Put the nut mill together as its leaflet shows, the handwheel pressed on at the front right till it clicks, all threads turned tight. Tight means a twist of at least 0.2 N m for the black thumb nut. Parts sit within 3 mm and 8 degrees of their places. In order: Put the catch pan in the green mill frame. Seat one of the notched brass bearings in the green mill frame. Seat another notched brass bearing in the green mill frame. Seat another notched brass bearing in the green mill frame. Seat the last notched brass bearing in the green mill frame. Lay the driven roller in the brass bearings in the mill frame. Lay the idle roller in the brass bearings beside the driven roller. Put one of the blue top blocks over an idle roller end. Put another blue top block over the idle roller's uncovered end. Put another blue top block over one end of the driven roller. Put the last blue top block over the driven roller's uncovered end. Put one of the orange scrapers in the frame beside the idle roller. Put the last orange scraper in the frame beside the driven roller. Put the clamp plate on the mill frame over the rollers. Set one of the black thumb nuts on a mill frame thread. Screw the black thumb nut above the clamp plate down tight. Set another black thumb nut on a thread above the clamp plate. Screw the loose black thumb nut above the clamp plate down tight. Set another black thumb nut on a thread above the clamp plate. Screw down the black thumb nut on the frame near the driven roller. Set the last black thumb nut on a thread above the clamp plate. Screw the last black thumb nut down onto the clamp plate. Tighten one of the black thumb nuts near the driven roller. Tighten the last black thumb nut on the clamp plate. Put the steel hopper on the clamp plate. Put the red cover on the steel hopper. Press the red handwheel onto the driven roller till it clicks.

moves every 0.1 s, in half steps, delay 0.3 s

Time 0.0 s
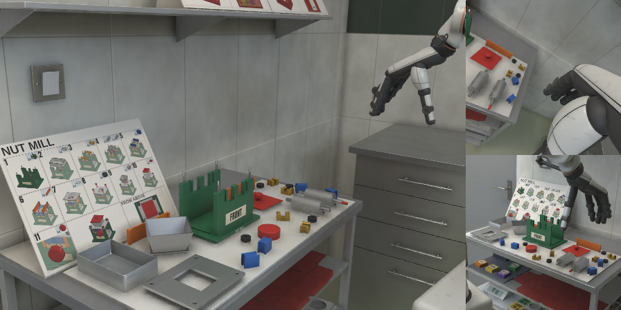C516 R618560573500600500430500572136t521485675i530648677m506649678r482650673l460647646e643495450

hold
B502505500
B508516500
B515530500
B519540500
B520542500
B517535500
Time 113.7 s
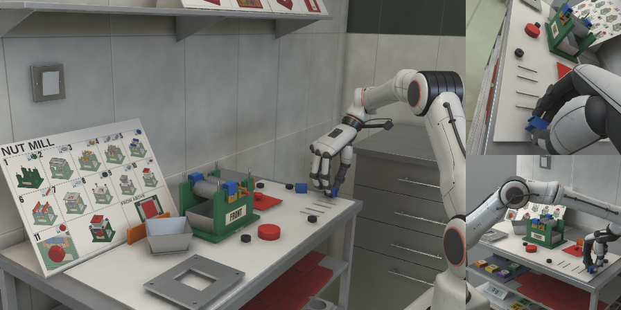C516 R577619594499600500412499453016t521547676i534584678m509586678r486557587l470556579e614534512

R414440431501532496500r499501496l500501497
R414442431501532498500
R414444431501532498500
R414442431501532498500i498489496m499491496r500502498l500501498
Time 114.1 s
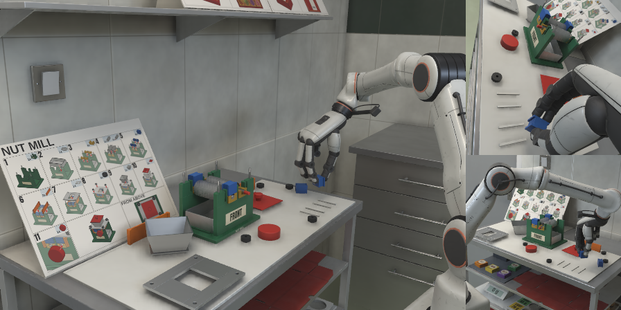C516 R562607582503600499404503473016t521547676i534584678m509586678r487558583l470557575e611522495

R414442433501532498500
R416444433501532498500
R414444433503532499500i498490497r499502499
R414444431503532499500
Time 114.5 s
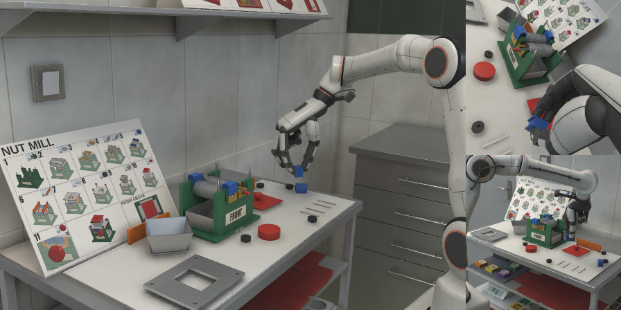C516 R543595568506600498400506497016t521547676i534583678m509585677r486559580l469559573e610515478

R414446431501534498500
R412454432501536496500
R415480435501538496500
R420516439499544497500
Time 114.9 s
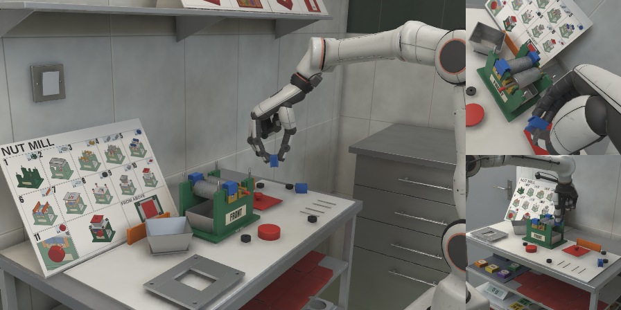C516 R525584553509600496403510522016t521547676i534583678m509585677r486561579l469559572e610512467

R442546455499538497500
R472552477501524498500
R492540493500514500500
R502518501
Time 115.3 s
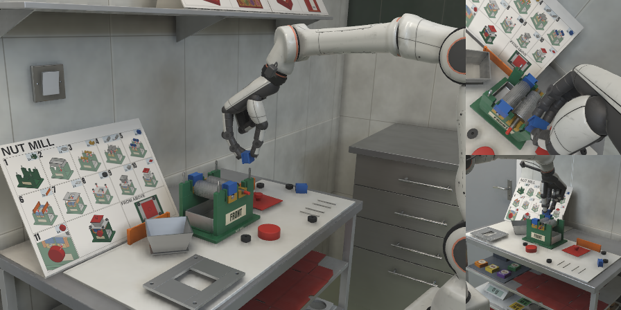C516 R507583540512599493414514550016t521547676i534583678m509585677r485561579l469559572e608512463

hold
R503498499
hold
R504502501501502503500
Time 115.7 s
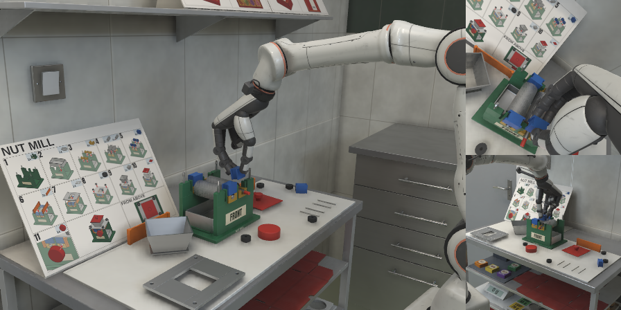C516 R505590538512599492419514557016t521547676i534583678m509585677r485561579l469559572e607512463

R507508505502508507500
R506512506502510507500
R505512504
R504508501
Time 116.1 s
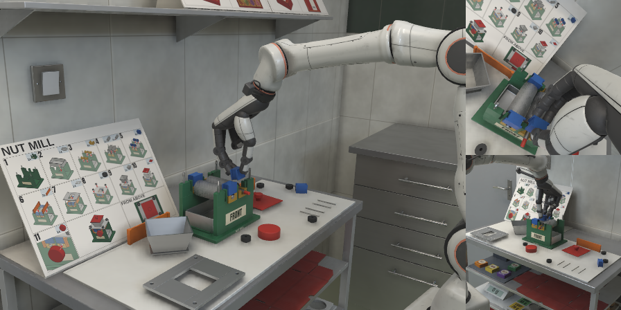C516 R505590538510599492420513559016t521547676i534583678m509585677r485561579l469559572e608512462

R503504499
hold
R505500498
R508500496
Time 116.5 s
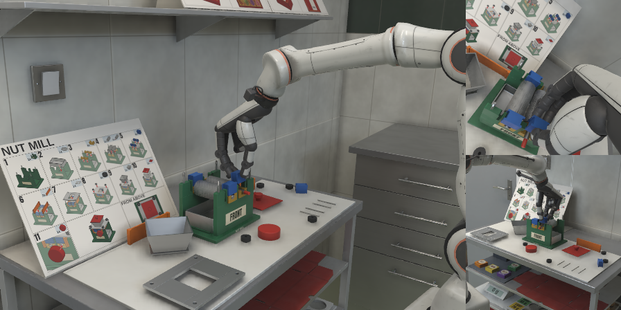C516 R505593539508599492422511561016t521547676i534583678m509585677r485561579l469559572e609512462

R508500495
R508500495501500503500
R508502496506500506500
R508506496509500512500
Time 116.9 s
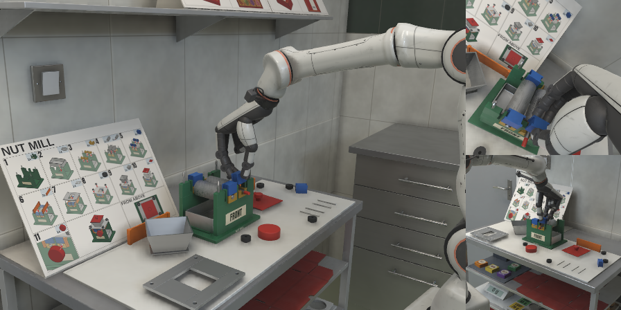C516 R506593539508599492422511561016t521547676i534583678m509585677r485561579l469559572e609511462

R506508496510500514500
R505508498509500512500
R505508498505500508500
R504506499502500505500
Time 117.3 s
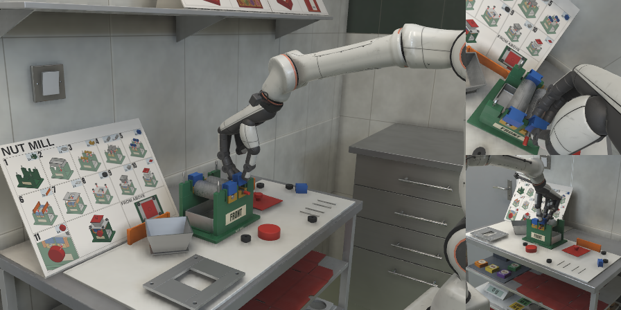C516 R506594538502600497421503562016t521547676i534583678m509585677r485561579l469559572e614511458

R502504501
hold
hold
R503500499
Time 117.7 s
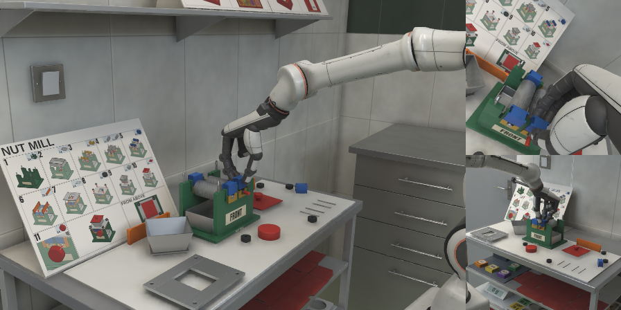C516 R507596538496600500421497562016t521547676i534583678m509585677r485561579l469559572e616511456

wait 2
Rt501509498i499494498m500496499
Rt501500500i500500501m500499500
Rt500499500i500501500m500501500
Rt500499500i500502500m500502500
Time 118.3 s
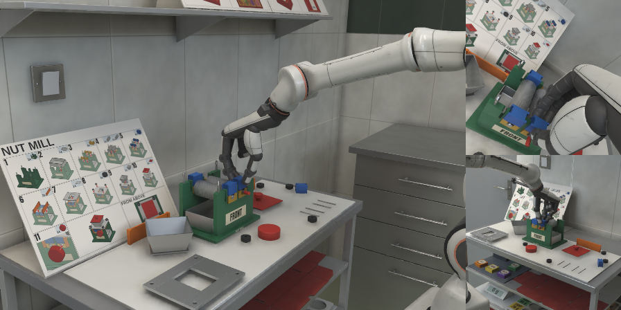C516 R507596538496600501421497562016t521547676i534583678m509585677r485561579l469559572e616510456

R502500501t500499499i500503499m500503499
Rt500498500i500504500m500503500
Rt500493500i500512500m500506500r500498505l501498505
Ri500512500m500506501l500498504
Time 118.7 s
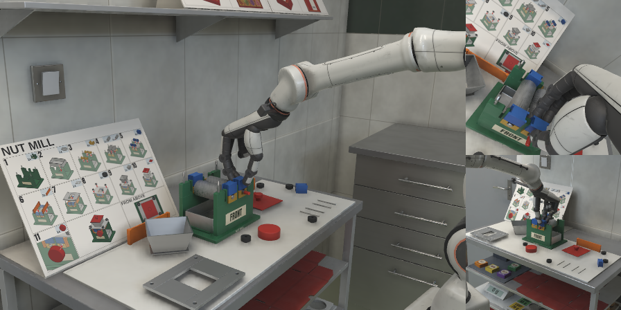C516 R507596538496600500421497562021t521544676i534585678m509587677r485561579l469559572e616511456

Rt500497500i500510499r500497510l501497508
Ri500505499l501499504
R503486499t501501500i499500500r500500505
R503466499i500497501r500500503l501500502
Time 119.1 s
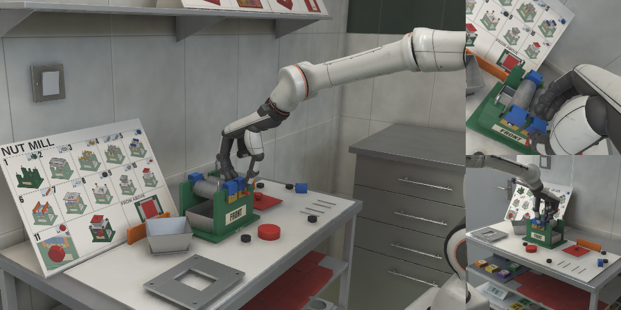C516 R507596538496600500421497562036t521538676i534597678m509594678r486558585l469557577e616511456

R510448512500510500500i500496501r500500503l500500502
R528442536500526500500r500500503l500500502
R546460561499540497500r500500502l500500503
R562492582499544497500
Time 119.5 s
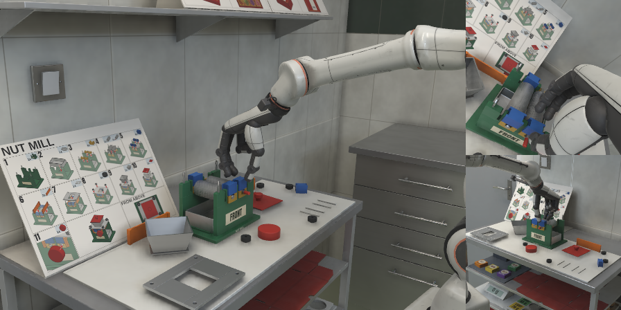C516 R507590539496600501423497564035t521539676i534596678m509594678r486558591l470556581e617510455

R570522595499544497500r500499501
R572538596501540498500l501500501
R570542594501538498500
R569544591501538496500
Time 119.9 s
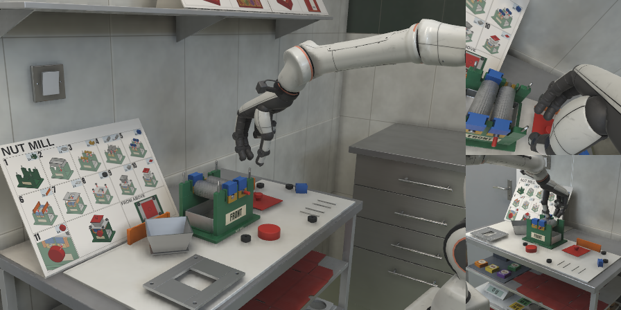C516 R519587555497600500446498584034t521539676i534595678m509594678r486557593l469556584e616511457

R570546595501538496500
R568544593503538497500
R570546594503538497500
R570546594501538498500
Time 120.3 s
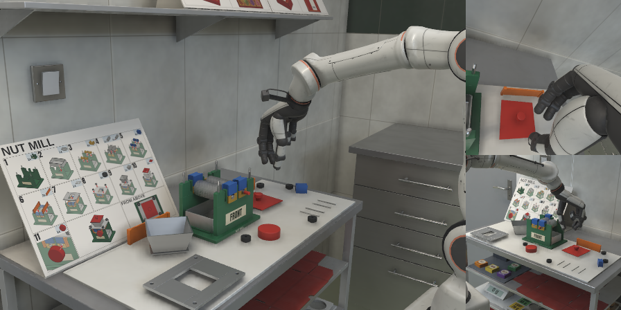C516 R534597575498600499472500596034t521539676i534595678m509594678r486557594l470556584e611512465

R569548591501538498500
R566550588503538497500
R556548574503534497500
R540544553503526497500
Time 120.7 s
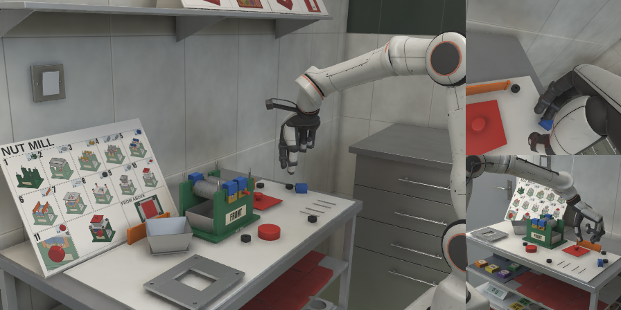C516 R549607595498600499500501600034t521539676i534595678m509594678r486557594l470556584e606515477

R522530527503516497500
R510516508
hold
hold
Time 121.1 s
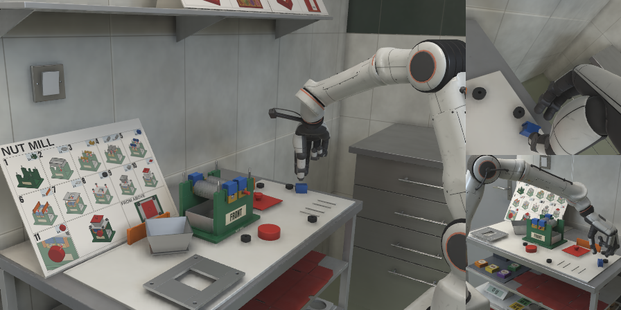C516 R557616607499600499519501598034t521539676i534595678m509594678r486557594l470556584e603519487

hold
R499512497
R498526495
R500536494
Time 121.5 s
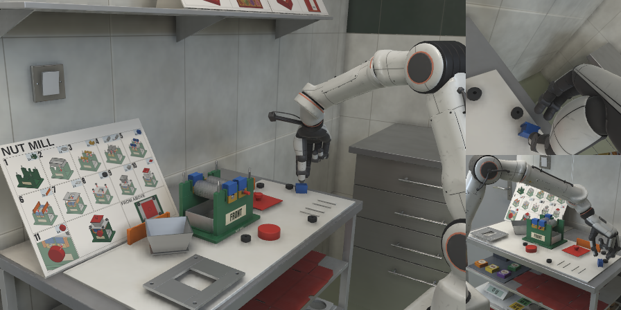C516 R558616608500600500520500598034t521539676i534595678m509594678r486557594l470556584e602519487

R501534496
R503520499
hold
hold
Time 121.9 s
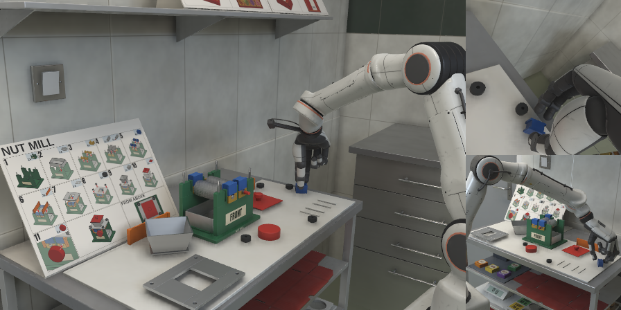C516 R557623607500600500520500598034t521539676i534595678m509594678r486557594l470556584e601520488

hold
Rt500502500i500496500m500497500
Rt500504500i500494500m500495500
R501498498i500494500m500495500
Rt500504500i500494500m500495500
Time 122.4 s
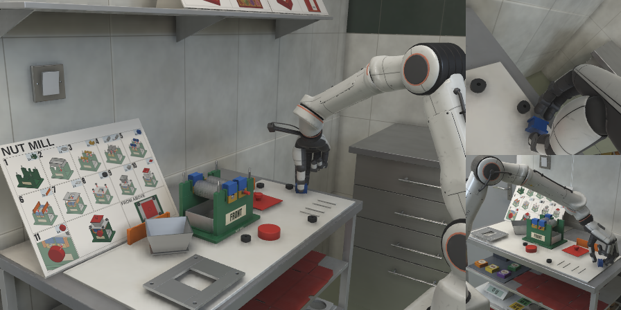C516 R557624607500600500520500598034t521539676i534594678m509594678r486557594l470556584e601520489

Rt500503500i500494500m500495500
Rt500503500i500494500m500495500
Rt500500501i500494500m500499500
Rt499499500
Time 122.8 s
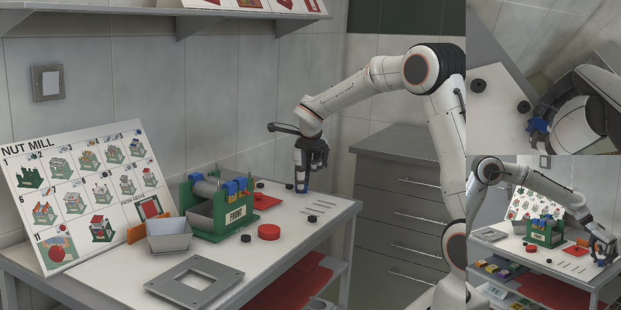C516 R557624607500600500520500598023t522543676i534587678m509588678r486557594l470556584e601521489

Rt500507498i499496498m500496498r500500499l500500499
Rt501515495i499494497m500493497r500500496l500500496
R501494498t502521494i498493497m499491496l501500496
R499476497500496500500t502519495r500500496l501501496
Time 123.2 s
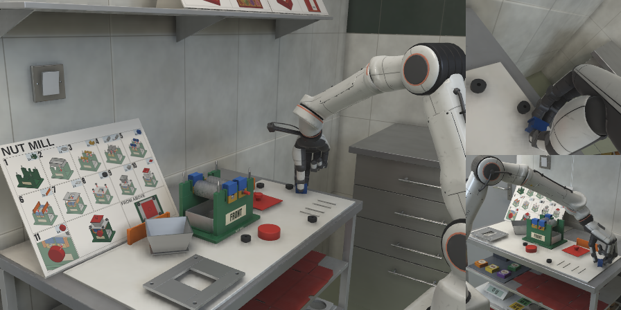C516 R557624607500600500520500598020t521543677i534582679m509586678r486557594l470556584e601521489

R494452494500492500500i498491497m499491497r500500496l501501496
R472432477498482499500t502517495r500500496
R446424461496472501500r500501496l500501497
R429426449496468499500r500501496l500501497
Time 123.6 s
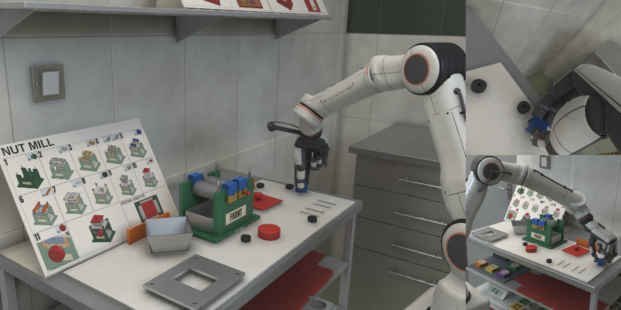C516 R557621607500600500518500598016t522546676i533583678m508585678r486557589l470556580e602519487

R417434440496466499500
R412444436494466500500t501517495r500501496l500501497
R411446436494466500500
R409448435494466500500
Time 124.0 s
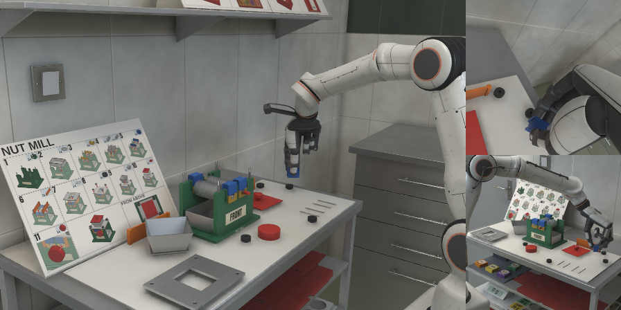C516 R545606598502600499498501600016t522546676i533583678m509584678r486557584l470558576e603516480

R409448435494466500500r499502498l500501499
R411450436494468500500
R409448435496468501500
R409448435495466502500r500502499
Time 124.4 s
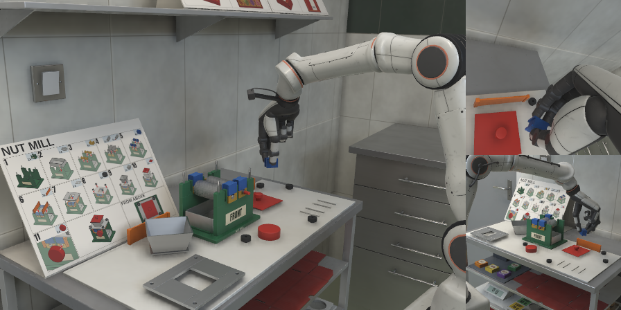C516 R525594585504600496473505596016t522546676i533583678m509584678r486558581l469559573e601516476

R409452435493466502500
R407460434494464500500
R406472432494460500500
R414506439494458500500
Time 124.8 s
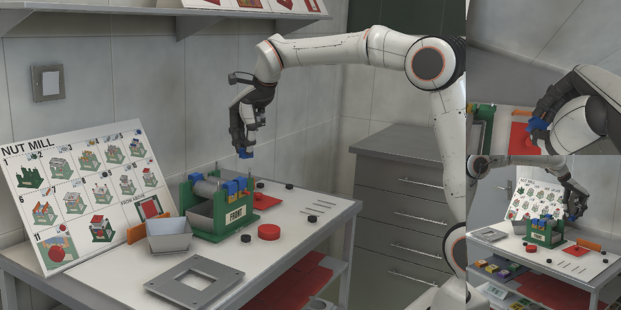C516 R506584571506600494450508586016t522546676i533583678m509584678r486560580l469560573e596517476

R427538448494458500500
R456554469494468500500
R481550487496480501500
R499532497
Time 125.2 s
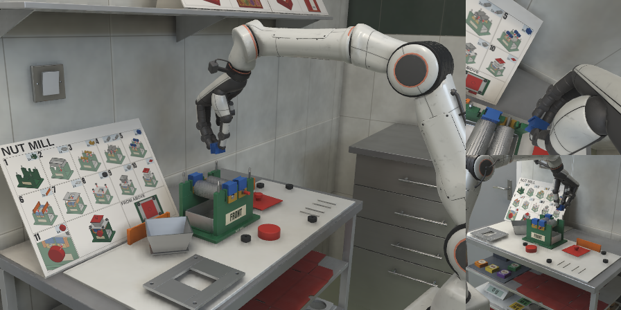C516 R486581557510599493427512568016t522546676i533583678m509584678r486561579l469560573e587521479

hold
hold
hold
hold
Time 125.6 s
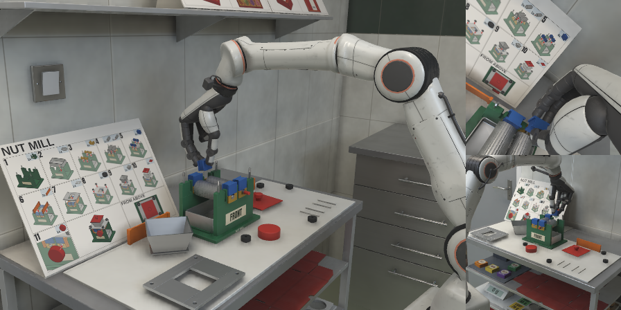C516 R482590554512599492419514557016t522546676i533583678m509584678r486561579l469560573e586522480

hold
R504498501
hold
hold
hold
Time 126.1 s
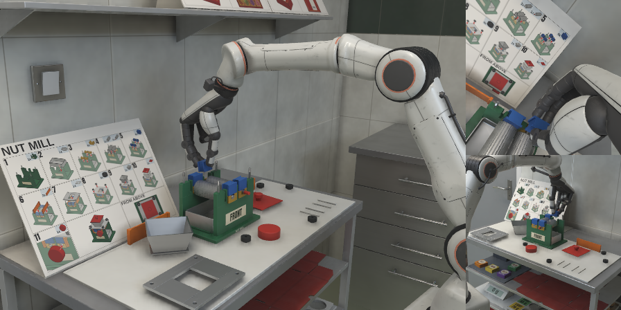C516 R482590554511599492419514558016t522546676i533583678m509584678r486561579l469560573e586522480

R501504503502504501500
R501508504503508503500
R499510502503508503500
R502506501t500517495
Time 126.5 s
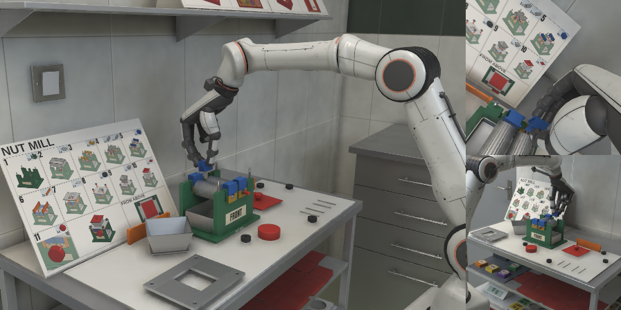C516 R482590555511599492420514558016t522546676i533583678m509584678r486561579l469560573e586522480

R503504499
R504502499
hold
R507498498
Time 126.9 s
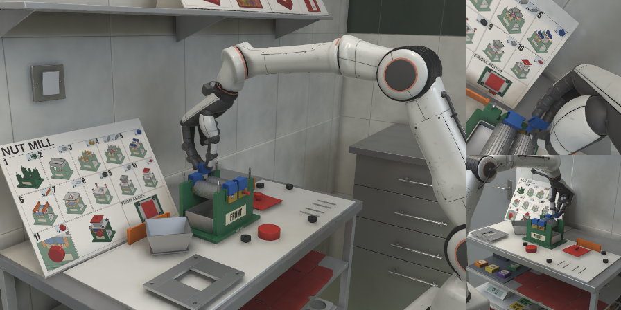C516 R482593555510599493422512561016t522546676i533582678m509584678r486561579l469560573e586522479

R508500496
R508500495
R506502496503500503500
R506504496507500509500
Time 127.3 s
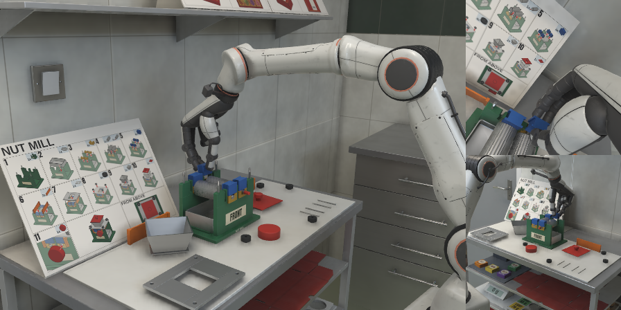C516 R482593555510599493422512561016t522546676i533582678m509584678r486561579l469560573e587521479

R508506496510500512500
R508506496510500514500
R505506498507500511500
R505504498504500506500
